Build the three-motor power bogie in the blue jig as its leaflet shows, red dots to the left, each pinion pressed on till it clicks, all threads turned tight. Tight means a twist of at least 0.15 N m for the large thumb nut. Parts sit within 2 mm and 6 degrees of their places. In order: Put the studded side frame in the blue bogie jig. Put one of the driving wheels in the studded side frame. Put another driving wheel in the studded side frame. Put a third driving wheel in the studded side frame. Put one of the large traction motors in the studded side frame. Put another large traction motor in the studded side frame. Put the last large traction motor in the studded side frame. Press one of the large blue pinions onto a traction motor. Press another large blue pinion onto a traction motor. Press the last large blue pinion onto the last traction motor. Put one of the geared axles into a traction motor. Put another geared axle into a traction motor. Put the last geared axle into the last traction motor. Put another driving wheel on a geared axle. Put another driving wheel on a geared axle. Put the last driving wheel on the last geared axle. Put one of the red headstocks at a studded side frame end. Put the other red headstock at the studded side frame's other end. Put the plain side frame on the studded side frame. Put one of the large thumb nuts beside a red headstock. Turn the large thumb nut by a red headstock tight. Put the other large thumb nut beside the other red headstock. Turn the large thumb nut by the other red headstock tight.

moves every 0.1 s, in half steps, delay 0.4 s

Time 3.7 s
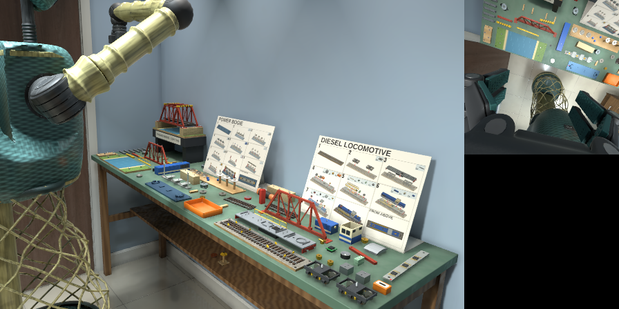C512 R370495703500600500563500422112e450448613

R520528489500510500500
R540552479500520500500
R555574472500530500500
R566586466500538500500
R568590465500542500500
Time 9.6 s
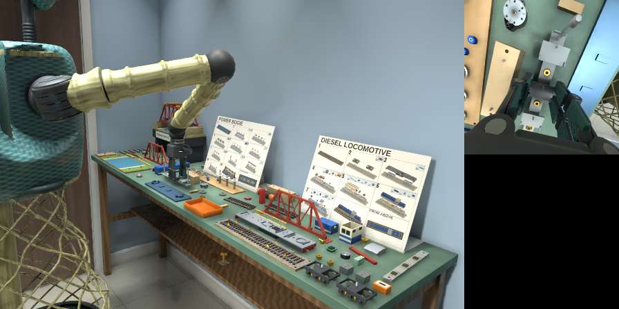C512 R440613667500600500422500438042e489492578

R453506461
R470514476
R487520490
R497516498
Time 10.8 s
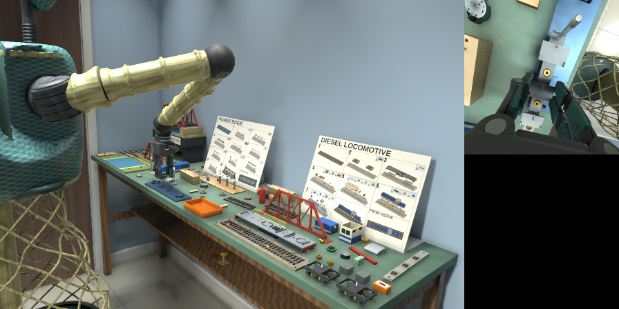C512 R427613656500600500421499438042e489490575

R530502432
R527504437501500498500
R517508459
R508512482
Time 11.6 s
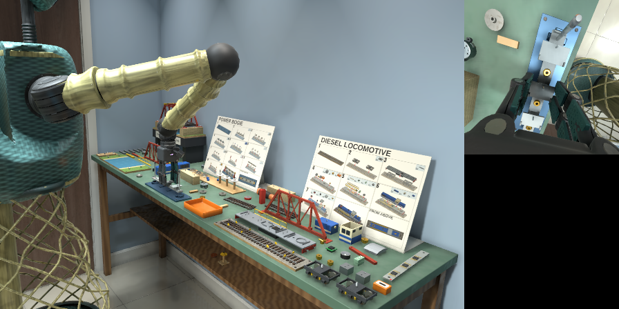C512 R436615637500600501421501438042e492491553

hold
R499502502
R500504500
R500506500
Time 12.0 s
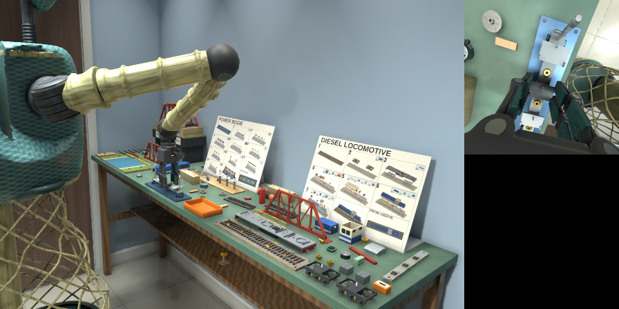C512 R436616637500600500421501438042e492491553

R500508500
R499510502
R499512502
R500510500
R500508500502500501500
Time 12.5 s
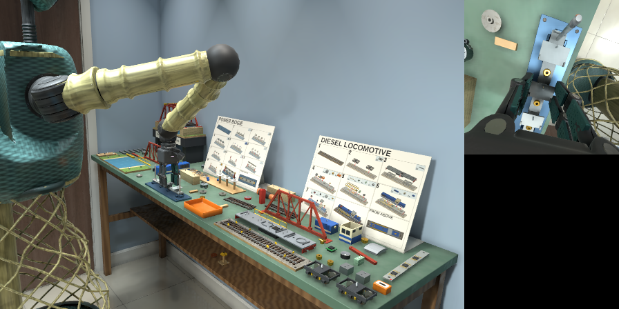C512 R436617637500600500421501438042e492492554

hold
R500500500500500500500
hold
hold
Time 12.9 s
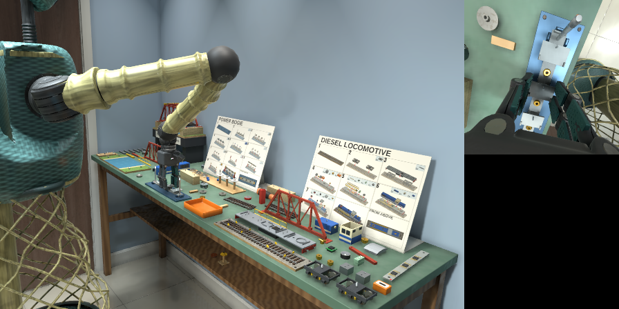C512 R436619637500600500421500439042e493493555

hold
hold
hold
R500500500500500500510
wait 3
R499498502
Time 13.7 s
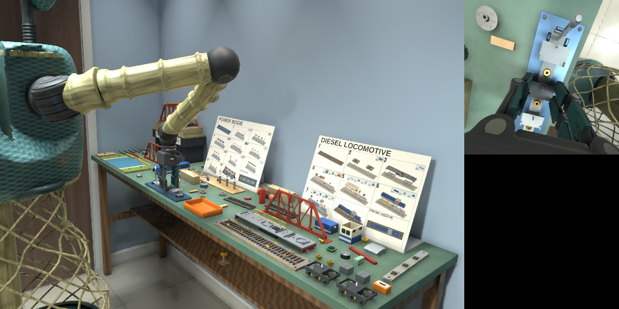C512 R436619637500600500421500439047e493493555

R499488502
R497472501
R498444499
R500414500500500500497
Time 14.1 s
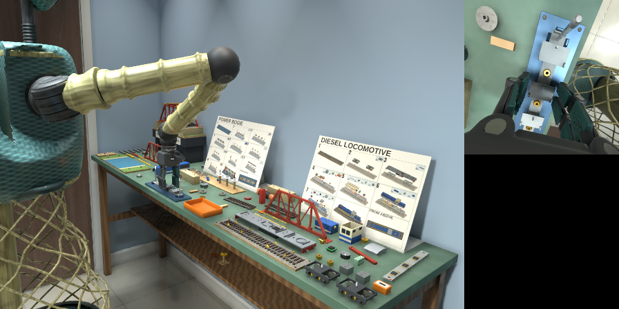C512 R436619637500600500421500439052e493493554

R512406500500498500500
R529412498500496500500e486462444
R558440496499484502500
R589468493499470502500
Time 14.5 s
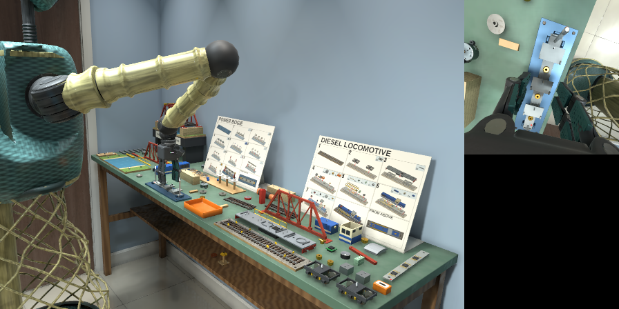C512 R437607637500600500421501439049e491485550

R610488494500460500500
R616496495498454499500
R620500495498450499500
R619502494500450500500
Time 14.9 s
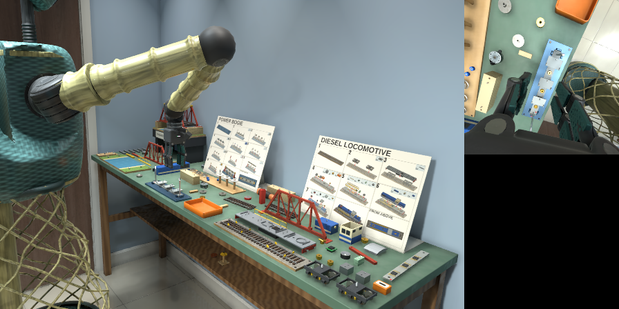C512 R452593636500600501432500427049e489481536

R608508493501458498500
R592516493499466497500
R564538497499478497500
R534562501e511532513
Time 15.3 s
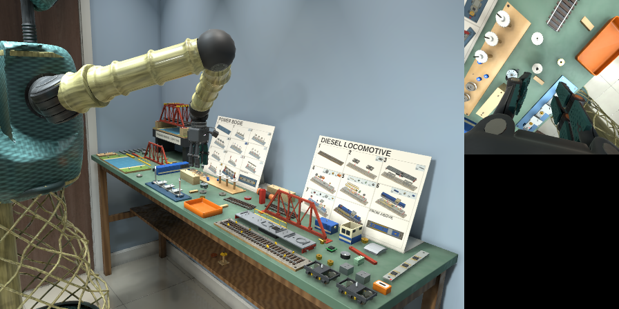C512 R475593635499600500459500409049e489485526

R512564500e511532518
R502548501e507520516
R497526501e504512505
hold
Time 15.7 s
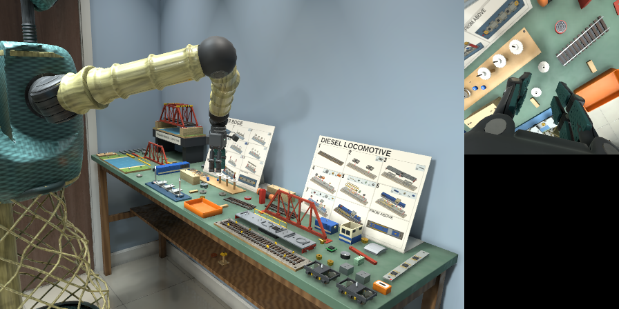C512 R490603634499600500475500403049e490490525

hold
hold
hold
hold
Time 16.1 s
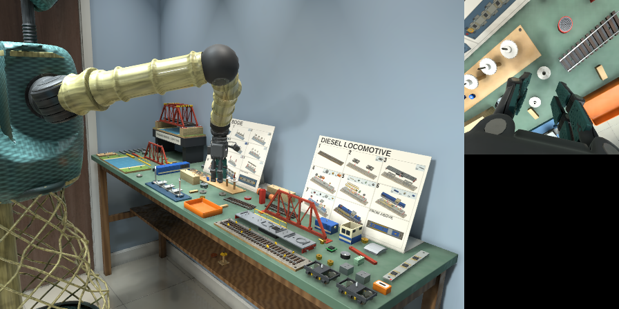C512 R490608634500600500475500403049e491494527

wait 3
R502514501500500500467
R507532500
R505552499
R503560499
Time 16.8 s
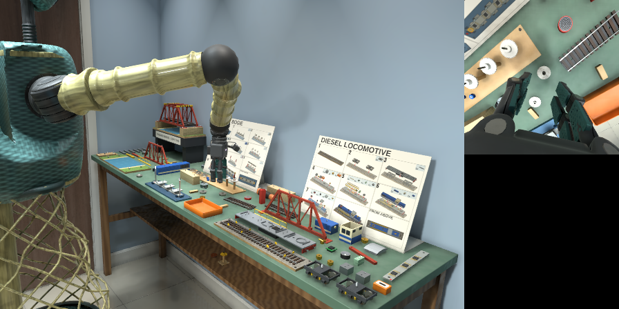C512 R490608634500600500475500403049e491494527

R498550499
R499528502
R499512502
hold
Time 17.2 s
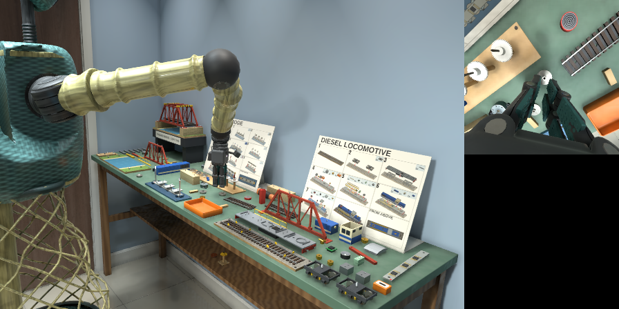C512 R491620633500600500475500403016e493498530

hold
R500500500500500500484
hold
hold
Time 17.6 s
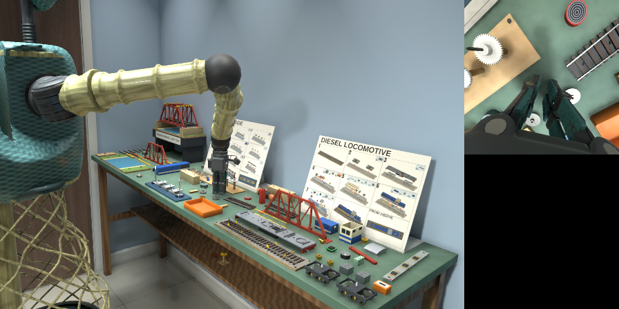C512 R491623634500600500475500403016e493500532

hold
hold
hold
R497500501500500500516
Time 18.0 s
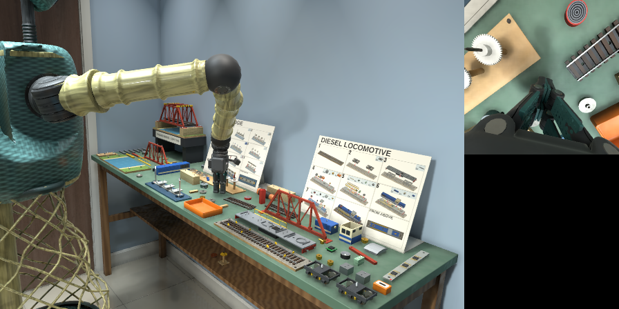C512 R491623633500600500475500403000e493500532

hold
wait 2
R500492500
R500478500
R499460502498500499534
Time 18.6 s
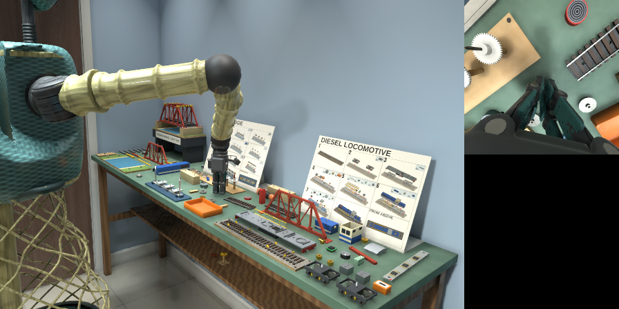C512 R491623634500600500475500403016e493500532

R499444502
R498440496500500500500
R497446489
R494466471
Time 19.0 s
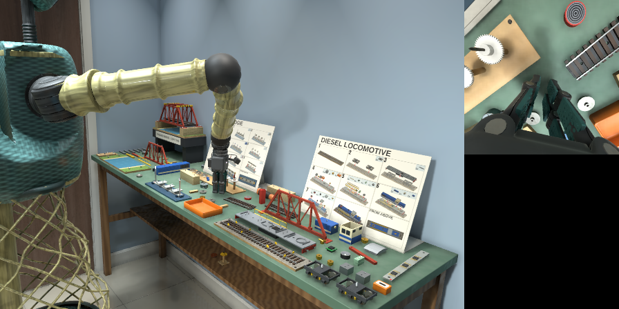C512 R491620633500600500475500403016e492498530

R490486446
R487500426e484512419
R485506413e479522407
R487506423
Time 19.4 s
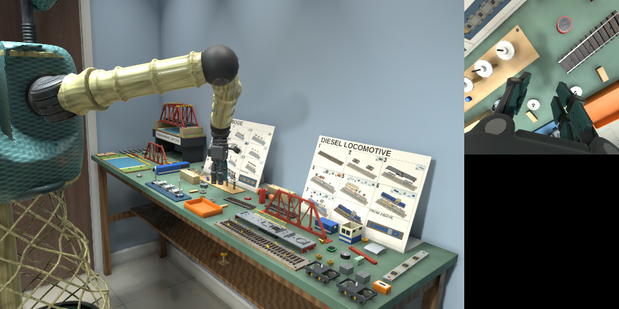C512 R490607630500600500475500403050e490493524

R490502448
R494502474
hold
hold
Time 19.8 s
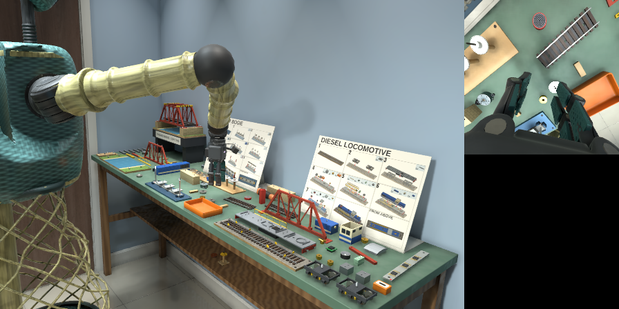C512 R488608615500600500475500403050e486496505

hold
hold
hold
R500516500500500500466
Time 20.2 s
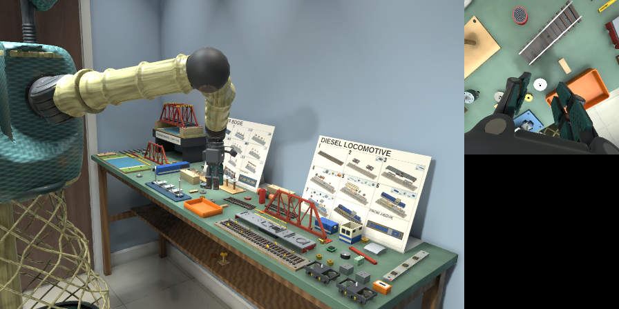C512 R487608610500600500475500403050e485497502

R501534498
R501552498
R500560500
R500548500
R500528500
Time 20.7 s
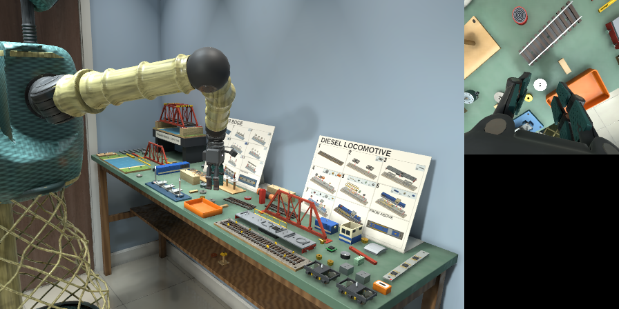C512 R487611610500600500475500403036e486498503

R497512501
R497504501
hold
R500502500500500500492
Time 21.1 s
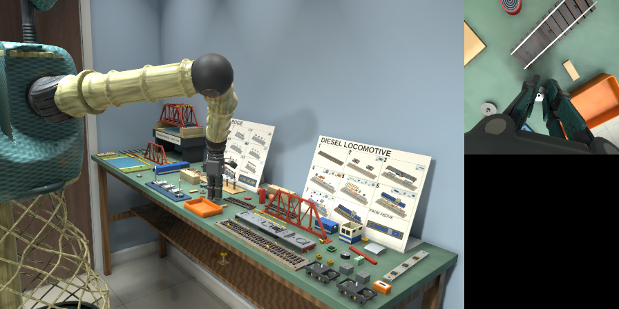C512 R488622610500600500475500403016e488501507

R500502500500500500492
R499502502500500500493
hold
hold
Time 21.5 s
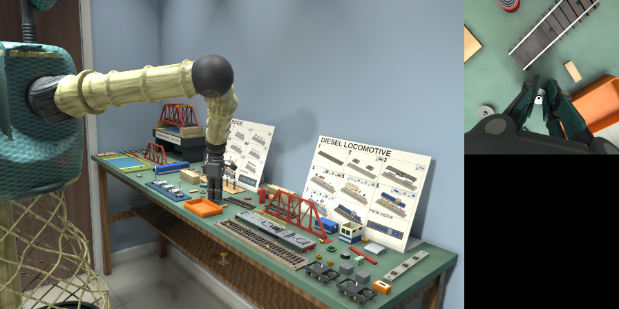C512 R487622610500600500475500403013e488501507

hold
hold
hold
hold
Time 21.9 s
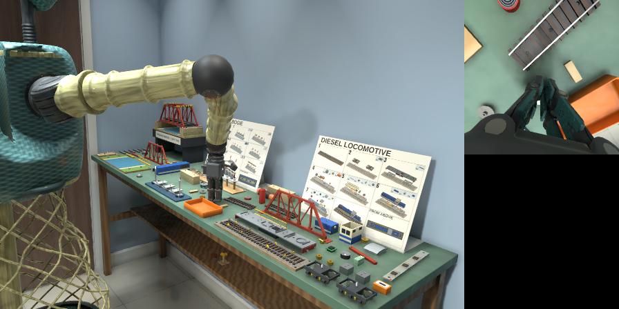C512 R487623610500600500475500403007e488501507

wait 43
R500486500
R500466500
R497434501
R496406502e483476465
R494394503
R484398507500498500500
R462422522500484500500
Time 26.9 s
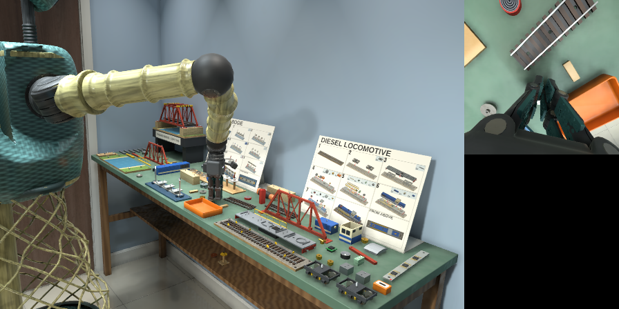C512 R487615610500600500475500403008e486499504

R436448535497466501500
R415474548497446501500
R399492555500432500500
R394500557500424500500e520480585
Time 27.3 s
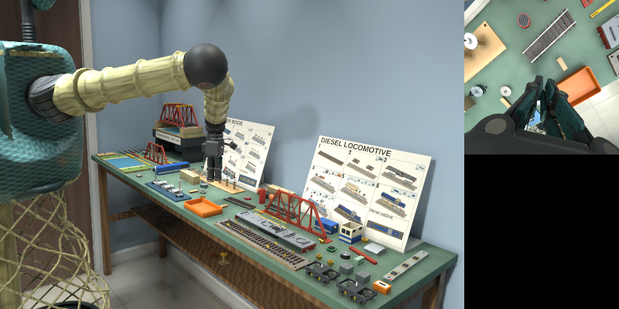C512 R485596611500600501477501403008e483492499

R396502556500424500500
R406508552499434502500
R419520545499448502500
R444544530502470501500
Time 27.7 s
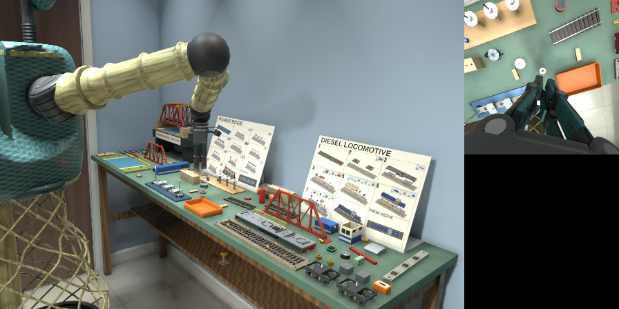C512 R463591623501600500527500404007e486486515

R470570515502490501500
R490582506e517548535
R499582502
R500564500
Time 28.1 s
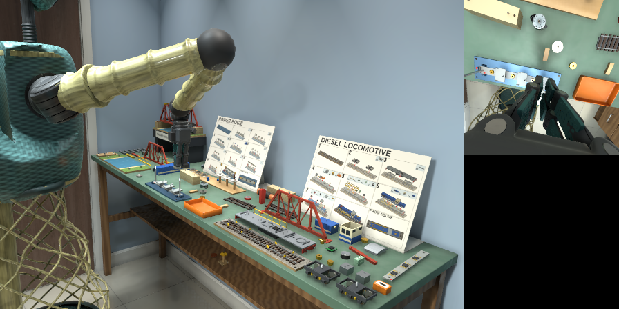C512 R446594632501600499560499420007e489484534

R500542500
R498520499
hold
hold
